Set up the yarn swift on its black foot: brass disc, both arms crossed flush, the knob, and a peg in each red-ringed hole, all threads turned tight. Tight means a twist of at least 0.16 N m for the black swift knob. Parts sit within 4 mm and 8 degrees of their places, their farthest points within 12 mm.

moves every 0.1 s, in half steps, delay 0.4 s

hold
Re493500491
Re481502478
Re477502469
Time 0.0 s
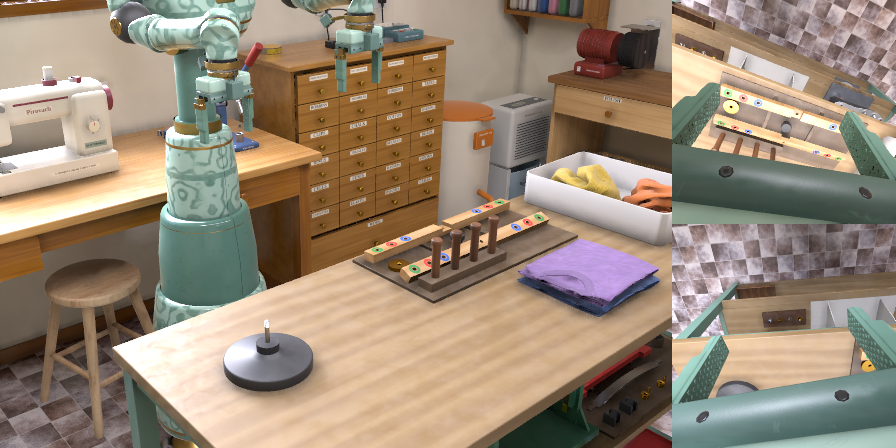C523 R441616640500600501568499573110e386563686 L512599678500600500568500573110e476551740

hold
L498498501
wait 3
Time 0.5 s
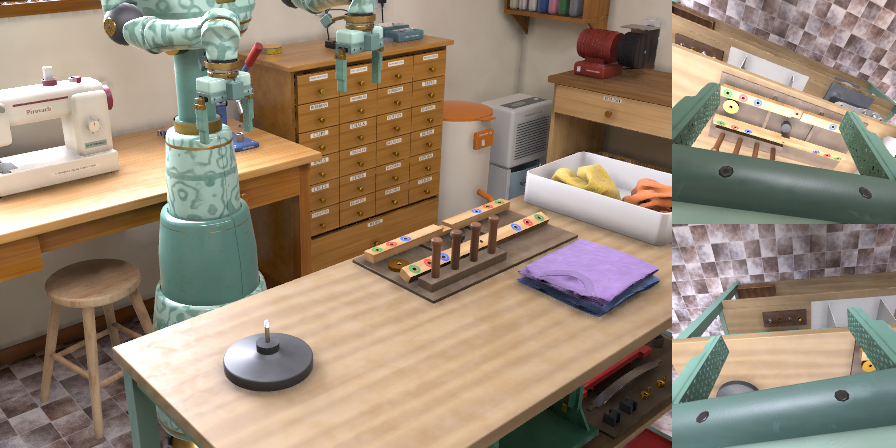C523 R441617639500600501568499573110e383563682 L512599678500600500568500573110e476551740

hold
B501500501
B504499505
B508498510
B512497514
B515496518
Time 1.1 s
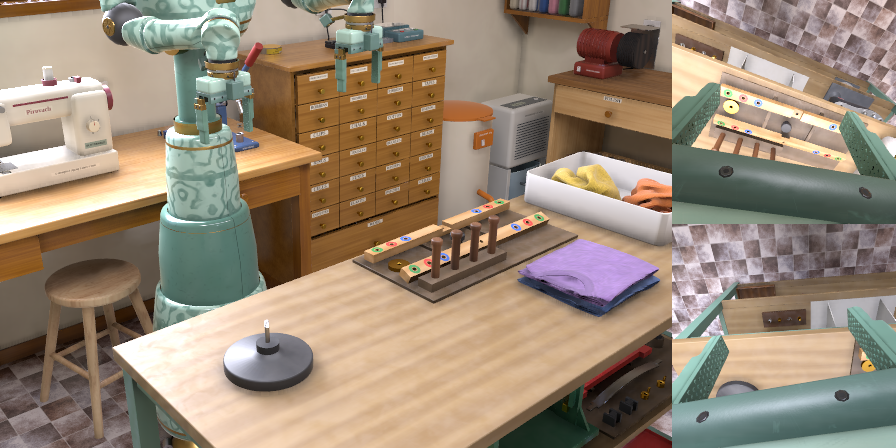C523 R441616639500600501568499573110e382563681 L512599678500600500568500573110e476552740

B518495523
B521494527
B524494530
B527493533
B529493535
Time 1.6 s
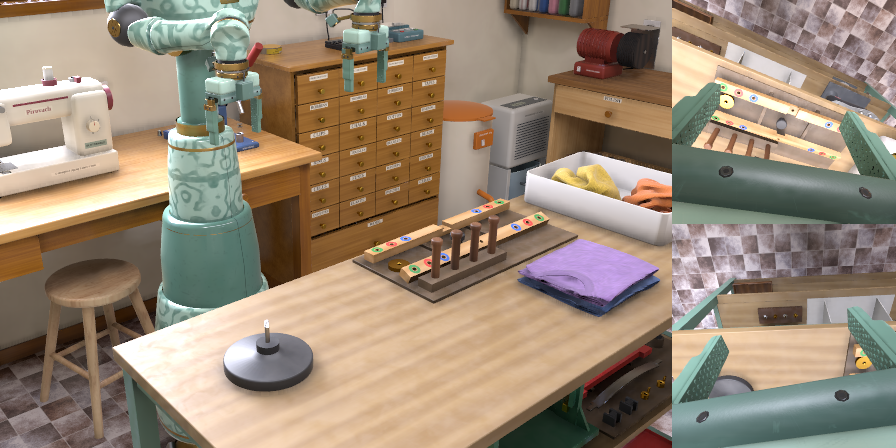C523 R447616637500600501565499576110e387563676 L517599678500600500565500576110e479552739

B530492537
B531492538
B532492539
B532492539
B532492539
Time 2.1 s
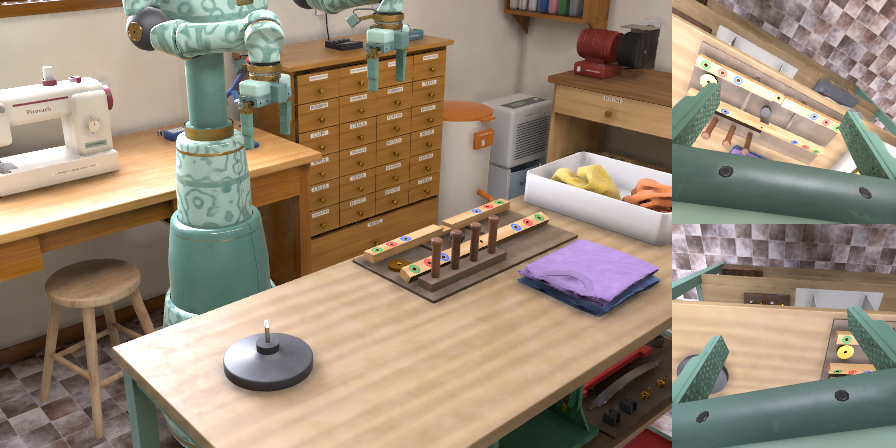C523 R465616631500600501557499583110e401563663 L530599679500600500557500582110e485552736

B531493538
B529493537
B528493535
B526493532
B523494528
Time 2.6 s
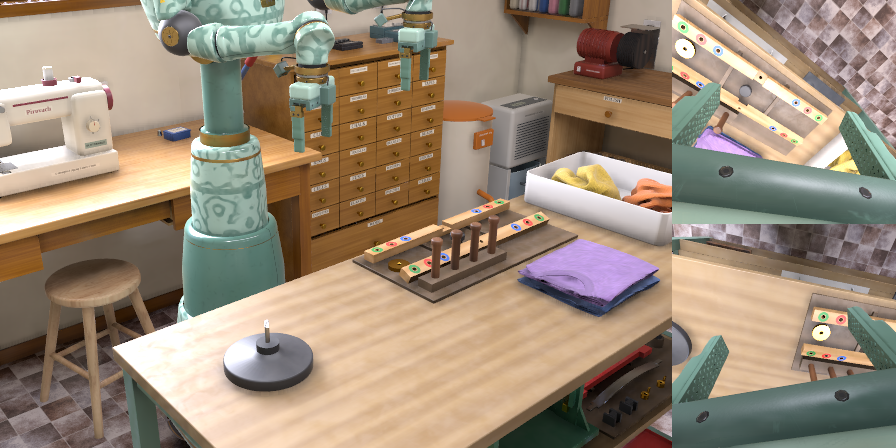C523 R489616626500600501544499590110e421563649 L547599683500600500544500590110e494552732

B520495525
B517496521
B514496517
B510497512
B507498508
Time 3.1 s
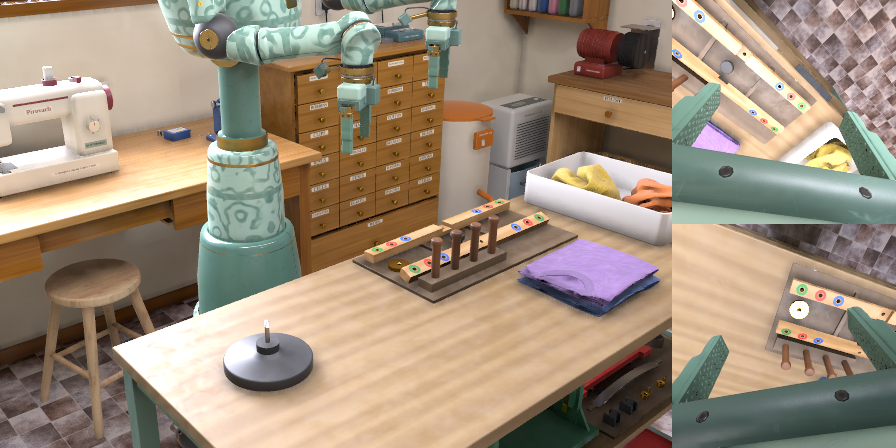C523 R511617624500600501533499594110e440563639 L561599688500600500533500594110e502552731

hold
hold
hold
L497498518
L496498538
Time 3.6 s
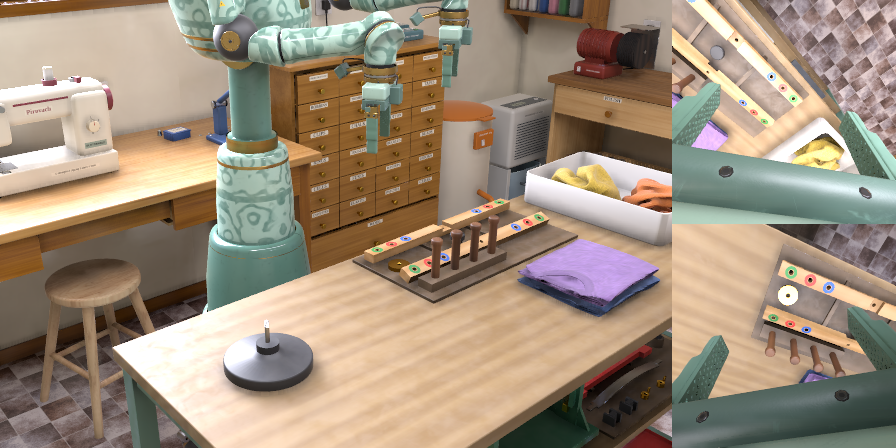C523 R521617624500600501528499596110e449563635 L567599691500600500528500596110e506552730

L496500566
L493500587
L491500600
L490498605
L492498606
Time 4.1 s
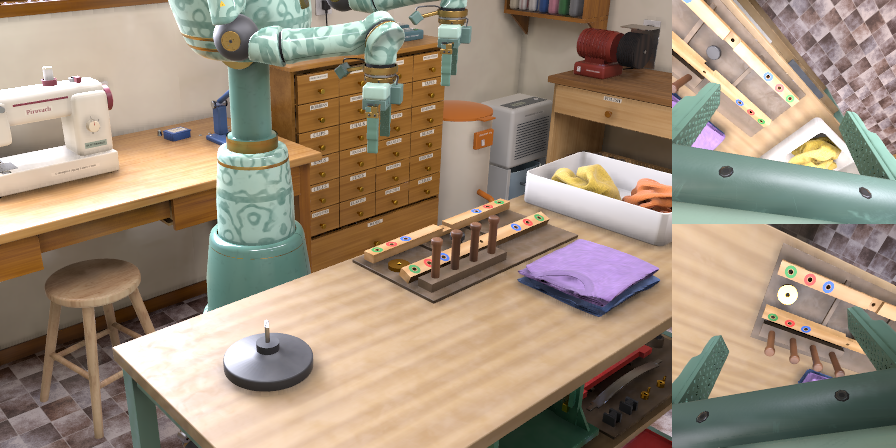C523 R521617624500600501528499596110e449563635 L567599694500600500528500596110e505553732

L492500604e481514559
L492500604
L492498604
L493498602
L493500593
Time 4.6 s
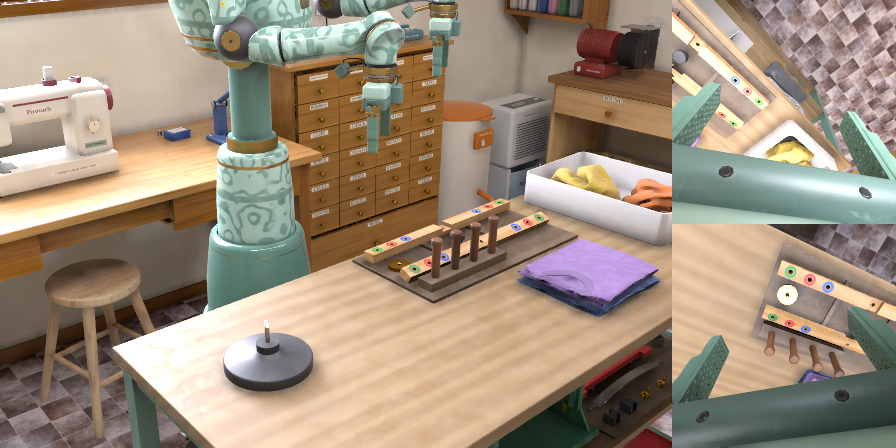C523 R521616625500600501528499596110e449563635 L565598719500600500528500596110e498559744

L495500570
L496498545
L498498521
L498500507
hold
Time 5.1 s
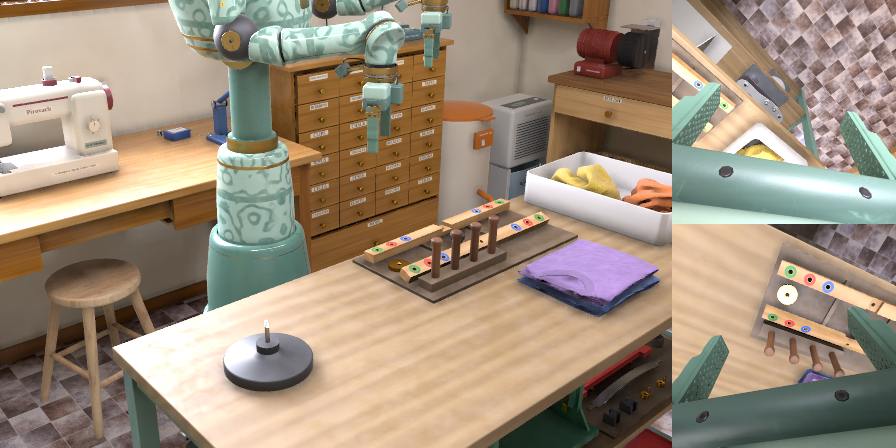C523 R521616625500600501528499596110e449563635 L563599745500600500528500596110e494561759

hold
R502498501
R515490502501500496500
R537474506501498489500e517496485
R562454514501498483500e529492471
R585432520502496479500e544488463
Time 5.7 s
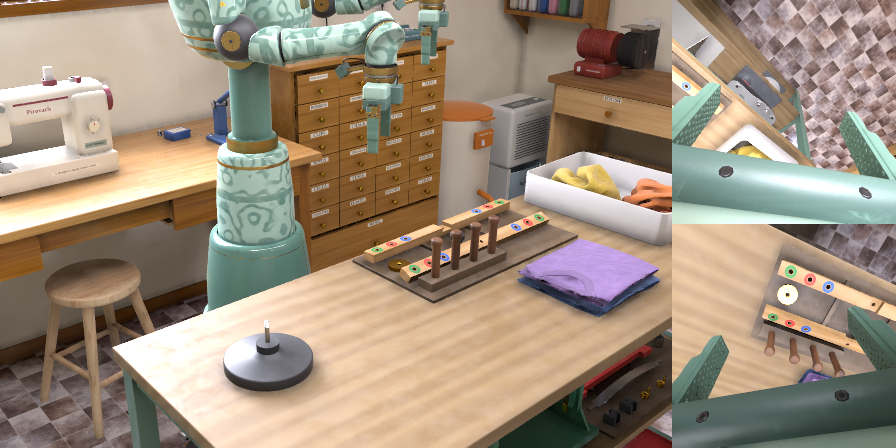C523 R521616624500600501528499596110e449563635 L563599752500600500528500596110e493561762

R599412528503494472500e554482456
R606396539506492469500e561474445
R603384548508490469500e570464437
R594374555508488471500e576452429
R576374557508488475500e576440425
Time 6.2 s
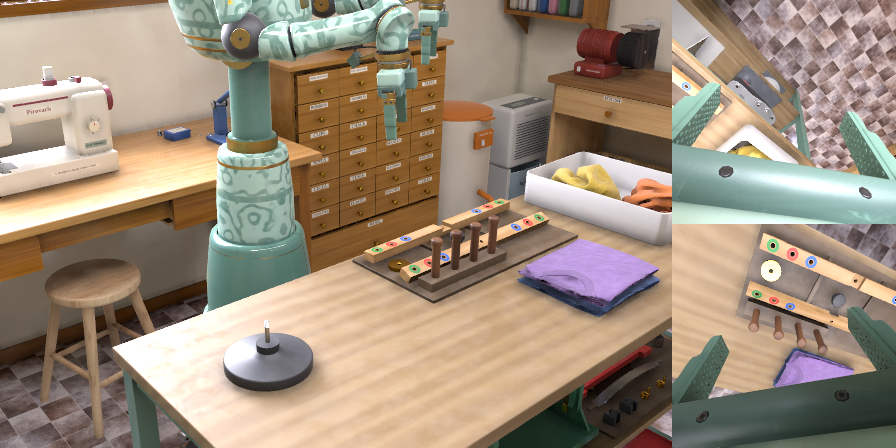C523 R532608627511599502526495596110e455562630 L563599751500600500528500596110e493561762

R556378557507488481500e575426421
R531390552507488488500e568414418
R509406541505490496500e560402419
R490424524503496503500e550394419
R474440503501504510500e539386423
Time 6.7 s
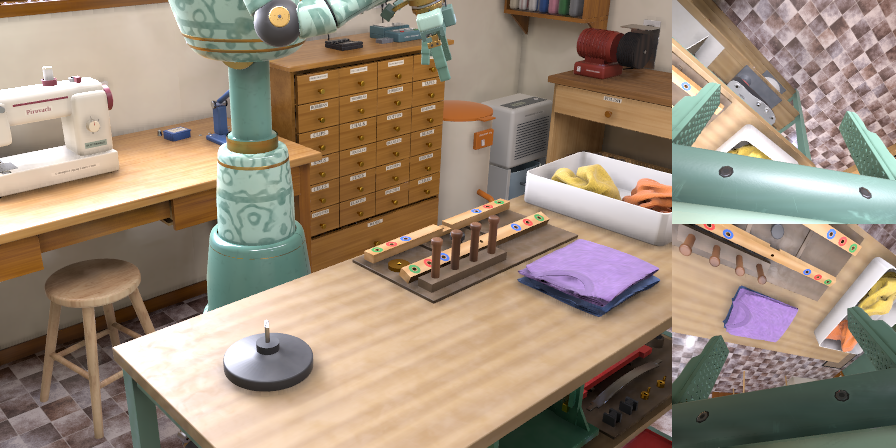C523 R557578639535593509515485598110e473551614 L563599751500600500528500596110e493561762

R460454482499512517500e528382428
R450466462498518523500e512382432
R444474447497526526500e499386438
R441476438497534526500e489390445
R440478434497538526500e481400453
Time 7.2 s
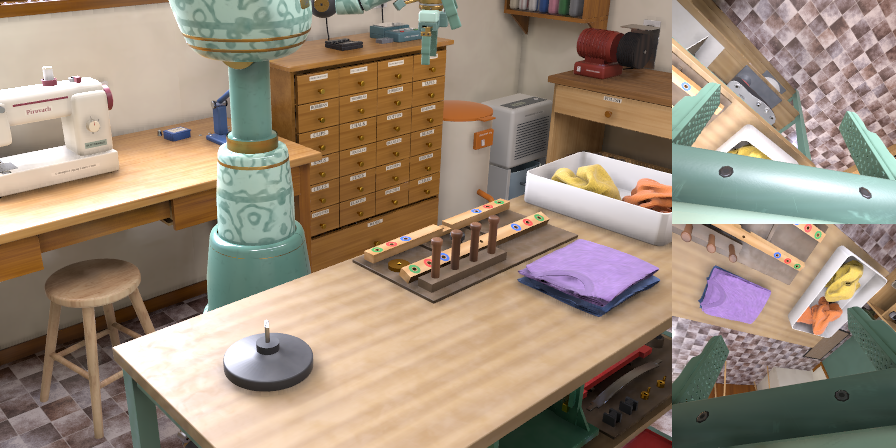C523 R559556648537592512510483598110e488526594 L563599751500600500528500596110e493560762

R440480436499538525500e472410458
R442482442500538523500e470424467
R448482448500538521500e472436473
R455484457501534518500e474452482
R462486467502528514500e475458484
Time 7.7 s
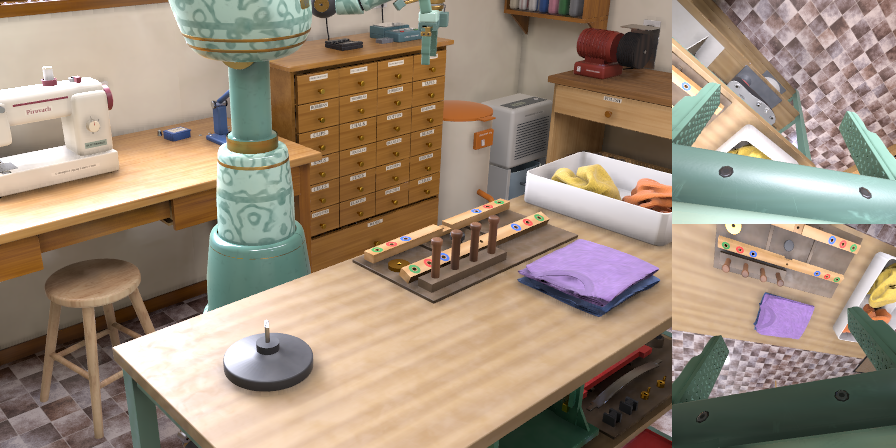C523 R546549635519598503537491593110e487498579 L563599751500600500528500596110e493561762

R473490478501520510500
R484492488500512506500
R493496496
hold
R500500500500500500500
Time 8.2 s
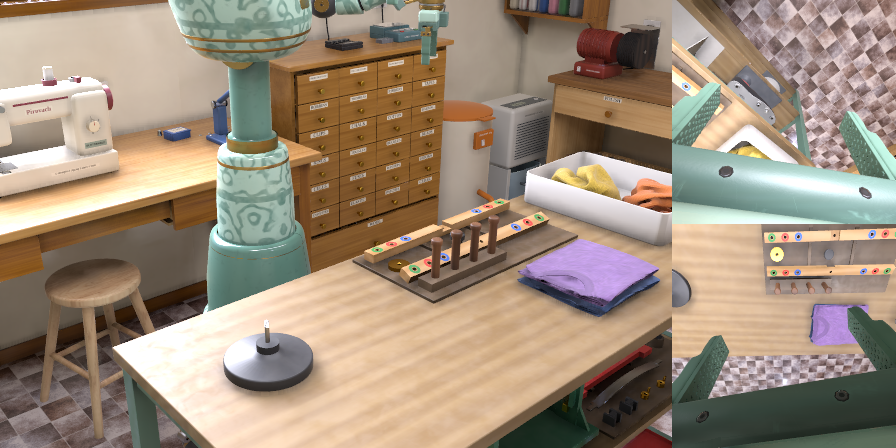C523 R533545622503600500564498577110e479483572 L563599751500600500528500596110e493561762

hold
hold
R498504501 L500504500
R498512501e500506500 L500512500e498510501
R498524501e500514500 L498522501e499524496
R500534500e500526500 L498534501e498538492
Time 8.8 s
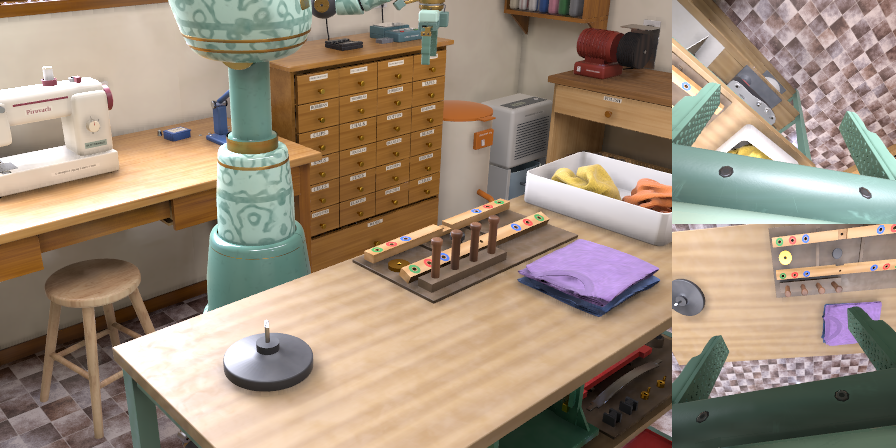C523 R531544620500600500568500573110e478481571 L563599751500600500528500596110e493561762

R500542500e500536500 L500544500e498544492
R500550500e502544499 L500552500e498546494
R500552500e502544499 L500552500e496546495
R498548501e500542500 L498548501e498546494
R498546501e500542500 L500546500e498546494
